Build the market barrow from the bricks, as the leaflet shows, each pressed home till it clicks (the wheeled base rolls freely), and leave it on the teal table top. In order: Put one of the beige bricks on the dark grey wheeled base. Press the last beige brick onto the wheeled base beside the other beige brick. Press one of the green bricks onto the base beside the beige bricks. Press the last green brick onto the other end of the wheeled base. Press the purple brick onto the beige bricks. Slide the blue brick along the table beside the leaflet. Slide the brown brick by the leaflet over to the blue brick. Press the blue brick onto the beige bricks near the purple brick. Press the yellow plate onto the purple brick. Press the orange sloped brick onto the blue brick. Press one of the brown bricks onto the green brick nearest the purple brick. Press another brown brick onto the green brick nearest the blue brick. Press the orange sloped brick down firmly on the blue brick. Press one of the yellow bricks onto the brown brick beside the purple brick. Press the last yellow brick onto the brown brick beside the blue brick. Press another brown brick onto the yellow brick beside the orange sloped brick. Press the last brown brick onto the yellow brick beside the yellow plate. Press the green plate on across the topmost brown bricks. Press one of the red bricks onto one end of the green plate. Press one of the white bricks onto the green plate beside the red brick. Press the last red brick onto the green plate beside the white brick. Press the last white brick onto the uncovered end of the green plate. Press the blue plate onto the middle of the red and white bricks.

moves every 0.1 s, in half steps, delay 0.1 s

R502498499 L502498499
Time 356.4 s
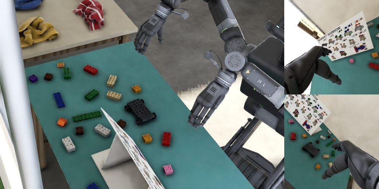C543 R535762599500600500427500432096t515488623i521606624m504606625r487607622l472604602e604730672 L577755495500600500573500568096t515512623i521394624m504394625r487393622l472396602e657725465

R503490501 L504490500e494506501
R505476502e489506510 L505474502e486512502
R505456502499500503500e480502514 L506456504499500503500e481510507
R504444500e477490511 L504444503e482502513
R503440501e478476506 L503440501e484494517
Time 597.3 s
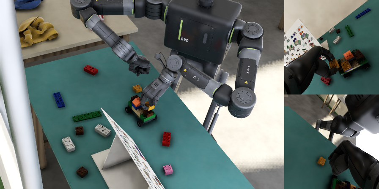C543 R525810607500600500585500553000t521544580i517547624m506543574r490540566l478538560e457746647 L536807555500600500582500557026t515476624i524434625m506434625r490458556l478459551e621765522

L501520502
L501512502
L501508502
L503508501
L502510499
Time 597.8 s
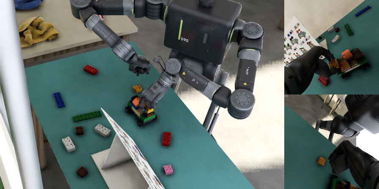C543 R525810607500600500585500553000t521544580i517547624m506543574r490540566l478538560e457746647 L536811556500600500582500557026t515476624i524434625m506434625r490458556l478459551e621768523

L502510499
L504512500
L504516500
hold
hold
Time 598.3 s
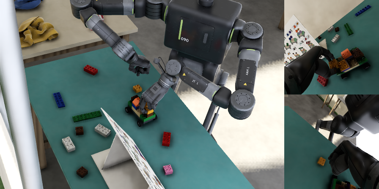C543 R525810607500600500585500553000t521544580i517547624m506543574r490540566l478538560e457746647 L536813556499600499582501557026t515476624i524435625m506434625r490458556l478459551e621769524

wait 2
Rt500500502i500504501m500500501
Rt499498517i498518504m499501512
Rt496482538i499537505m498514535
Rt494454540i502549501m499537546
Rt496450524i505537498m499557535l501501500
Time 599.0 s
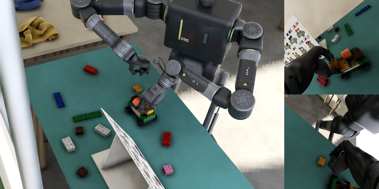C543 R525810607500600500585500553010t519536610i516572629m505549601r490540566l478538560e457746647 L536813556499600500582501557026t515476624i524435625m506434625r490458556l478459551e621769524

Rt498463505i504522496m500542515
Rt499483498i505512497m502526502
Rm502511499
hold
Lm499509497r500499500
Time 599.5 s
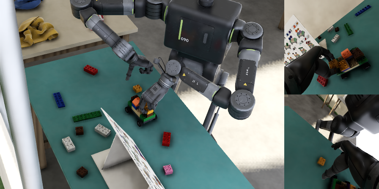C543 R525810607500600500585500553096t515488623i523605624m506605625r490540566l479539560e457746647 L536813556499600500582501557026t515476624i524435625m506434625r490458556l478459551e621769524

R502510499t500509501i500495501m500494500 L504512500t503471490i498514496m499513496
R502532499t500511501i500489501m500488500 L506518499t503469489i498515495m499514495
R502546499t500513500i500488500m500488500 L506520499i498516495
R502548499t500512500i500489500m500488500 L506520499e502502499
R502534499t500513500i500489500m500488500 L504514500t502484496i499508498m500507498
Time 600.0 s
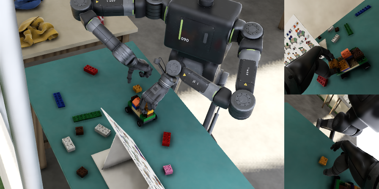C543 R525816607500600500585500553077t515501624i524593625m506594625r490540566l479539560e457748646 L536813556498600499582502557025t515475624i524435625m506434625r490457556l478459551e622770524

R501516497t500514500i500488500m500488500 L503502501t500500501i499500500m500501500
Rt500505500i500489500m500489500 L501498502t500501500i500499500m500499500
Rt500503500i500495500m500495500 L501498502t500501500i500499500m500499500
Rt500498500i501500500m500499500 L503496501t500501500i500498500m500498500
Rt500508499i500497499m500497499r500501499l500500499 Lt500502500i500497500m500497500
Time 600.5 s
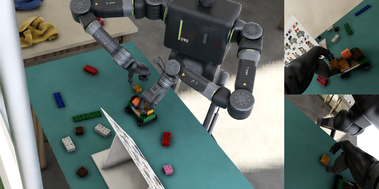C543 R525820607500600500585500553049t515514624i524578626m506578625r490540566l479539560e457750645 L535813556500600500582500557030t515478624i524433626m506432625r490457556l478459551e621769523

Rt500501500i500498500m500498500r500501500l501500500 L503488501t500507500i500491500m500491500r500502503l500500502
Rt500506500i499496500m500497500 L502474499t500505500r500503504l500501503
Rt500499501i500500501m500500501r500500501 L513460496500494500500t500503500m500495500r500503504l501502506
Ri500501500 L537454489500486500500r500501505
Rm500501500 L565466482500476500500r500500504l500500503
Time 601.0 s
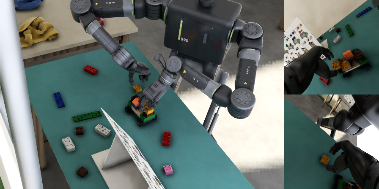C543 R525820607500600500585500553043t515518624i523576626m506576625r490540566l479539560e457750645 L537807555500600500580501559044t515483625i524424626m506424626r490460561l479460556e621767523

R503498501 L584486475500470500500r500499503l500500502e555494489
L593504473500466500500r500500502l500500502e564504494
L595514472500464500500r500500502e568510498
L590518475502464499500e568514503
L585520475501466497500e566512504
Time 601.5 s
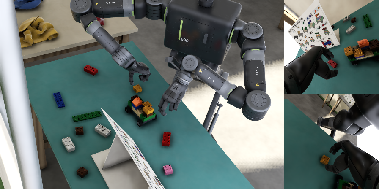C543 R525820607500600500585500553045t515517625i524577625m506577625r490540566l479539560e457750645 L558806549499600500561501579045t515483624i524423626m506424626r490460565l478460559e635766521

L576518477499470498500e561510506
L562514481499476498500e550508507
L543508488500484500500e536504505
hold
hold
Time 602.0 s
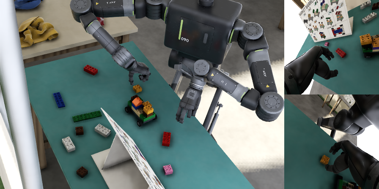C543 R525820607500600500585500553045t515517625i524577625m506577625r490540566l479539560e457750645 L573810545499600500544500590045t515483624i524423626m506424626r490460566l478460559e649768522

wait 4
L502500499
hold
hold
hold
R503514501
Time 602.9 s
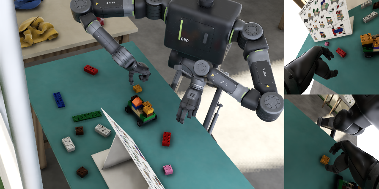C543 R525820607500600500585500553045t515517625i524577625m506577625r490540566l479539560e457750645 L573810544500600500544500590045t515483624i524423626m506424626r490460566l478460559e649769522

R503530501
R503540501
R500540500
R500534500
R500524500
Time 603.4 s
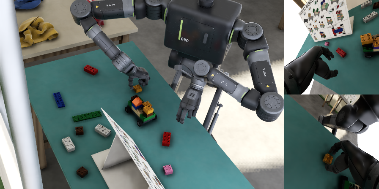C543 R525828607500600500585500553045t515517625i524577625m506577625r490540566l479539560e458753644 L573810544500600500544500590045t515483624i524423626m506424626r490460566l478460559e649769522

hold
hold
R503498501
Rt500506500i500495500m500495500
hold
Rt500506500i500495500m500495500
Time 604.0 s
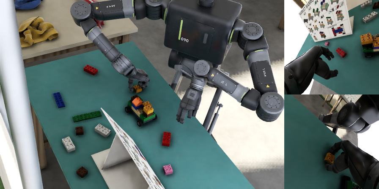C543 R525830607500600500585500553040t515519625i524574625m506574625r490540566l479539560e458755643 L573810544500600500544500590045t515483624i524423626m506424626r490460566l478460559e649769522

Rt500505499i500495500m500495500
Rt500505499i500495500m500495500
Rt500505500i500495500m500495500
Rt501500500i500499500m500499500
Rt501508498i500497499m500497498r500500499l500500499
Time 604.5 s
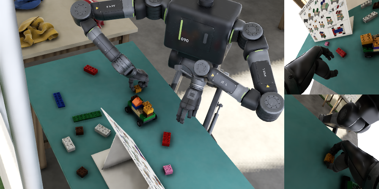C543 R525830607500600500585500553029t515524625i524568626m506568626r490540566l479539560e458755643 L573810544500600500544500590045t515483624i524423626m506424626r490460566l478460559e649769522

Rt501516495i499494498m500494497r500500497l500500497
Rt501520494i499491498m500492497
R502488499i499491498m500491497r500500497l501500497
R502468499i499490497m500490497r500500497
R499444485l501501498e497474495
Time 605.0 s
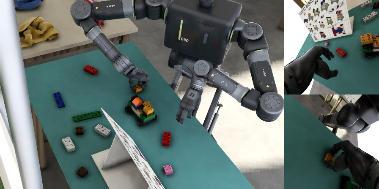C543 R525829607500600500585500553026t515527624i524568625m507568625r490540563l479539556e458755643 L573810544500600500544500590045t515483624i524423626m506424626r490460566l478460559e649769522

R496424460r500500497l500500498
R497418433501498502500
R495426416501496502500m499491497r500501497l500500498
R495438407
R494452410500498500500e515482429
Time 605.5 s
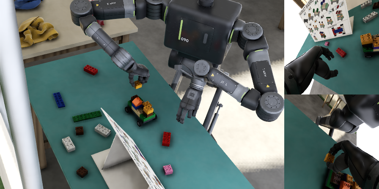C543 R524811593500600500584500555026t515526624i524568625m507568625r490541559l479540553e458748636 L573810544500600500544500590045t515483624i524423626m506424626r490460566l478460559e649769522

R494460418500498500500r500501498l500501498e515482435
R495470434e513484449
R499480456500498500500
R500490478t502518495r499501499l500501499
hold
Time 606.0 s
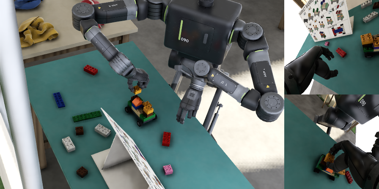C543 R522804577500600501583500556026t515526624i524568625m506568625r490542556l478541551e461745622 L573810544500600500544500590045t515483624i524423626m506424626r490460566l478460559e649769522

R501498502498500501500
hold
R501500502
R501512502
R501524502
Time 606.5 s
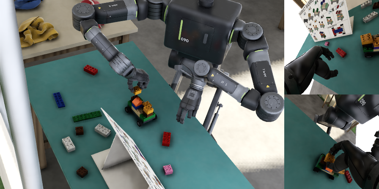C543 R522804576500600500583500556026t515526624i524568625m506568625r490542556l478542551e461744621 L573810544500600500544500590045t515483624i524423626m506424626r490460566l478460559e649769522

R501528502
R501526502
R503520501
R503512501
R503508501
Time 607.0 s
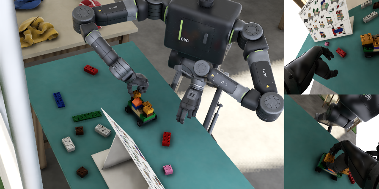C543 R522810576500600500583500556026t515526624i524568625m506568625r490542556l478542551e462748621 L573810544500600500544500590045t515483624i524423626m506424626r490460566l478460559e649769522

R503508501
R503508501
R500510500
R500510500
R498514501
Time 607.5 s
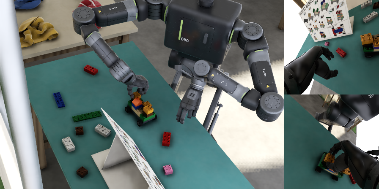C543 R523813576500600500583500556026t515526624i524568625m506568625r490542556l478542551e462749620 L573810544499600500544500590045t515483624i524423626m506424626r490460566l478460559e649769522

hold
hold
hold
R498512501t503522493i498489497m499489496r500501500
R498516501t504528490i498486496m499486495
